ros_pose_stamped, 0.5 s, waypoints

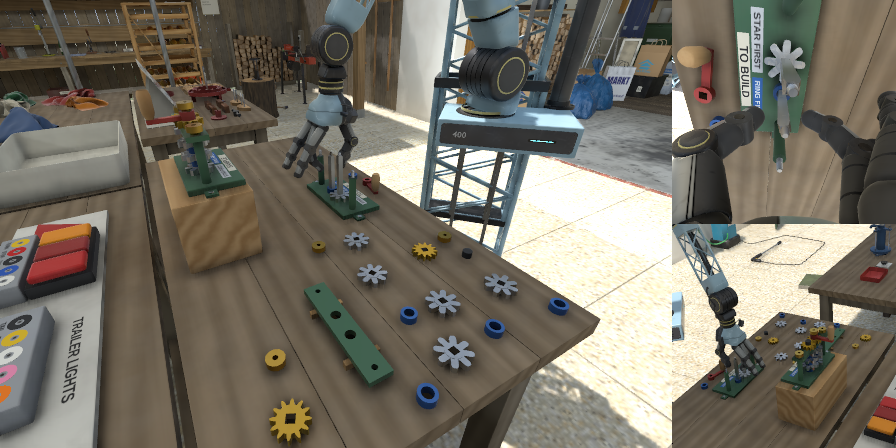R 373 -367 101, 3 -3 -100, 78 -62 4, 42, tips 0 -35 176, 30 108 170, 0 31 177, -30 112 167. Base. Camera 1179 -36 436, -79 -31 -52, -36 93 -2
pose: {position: {x: 0.3726, y: -0.3675, z: 0.1012}, orientation: {x: 0.900, y: 0.436, z: 0.005, w: 0.020}}
gripper: {position: 0.0422}
thumb: {thumb_x: 0.0000, thumb_y: -0.0348, thumb_z: 0.1756}
index: {index_x: 0.0303, index_y: 0.1078, index_z: 0.1699}
middle: {middle_x: 0.0000, middle_y: 0.0307, middle_z: 0.1774}
ring: {ring_x: -0.0303, ring_y: 0.1120, ring_z: 0.1672}
base: {forward: 0.0000, left: 0.0000, turn_left: 0.000}

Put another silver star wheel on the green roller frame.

pose: {position: {x: 0.4277, y: -0.3300, z: 0.1676}, orientation: {x: 0.939, y: 0.342, z: 0.006, w: 0.015}}
gripper: {position: 0.0607}
thumb: {thumb_x: 0.0000, thumb_y: -0.0432, thumb_z: 0.1756}
index: {index_x: 0.0303, index_y: 0.1238, index_z: 0.1571}
middle: {middle_x: 0.0000, middle_y: 0.0406, middle_z: 0.1781}
ring: {ring_x: -0.0303, ring_y: 0.1242, ring_z: 0.1572}
base: {forward: -0.0002, left: 0.0000, turn_left: 0.000}
